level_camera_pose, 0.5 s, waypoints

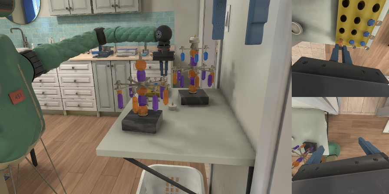R 145 19 368, 0 100 0, 9 0 -100, 110. L 90 253 1141, 0 100 0, -96 0 26, 12. Base. Camera 345, -1 32 95, 100 4 0
R536505342500600500509500400110 L522563535500600500404500526012 B500500500

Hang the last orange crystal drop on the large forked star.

L522557535500600501403499526010
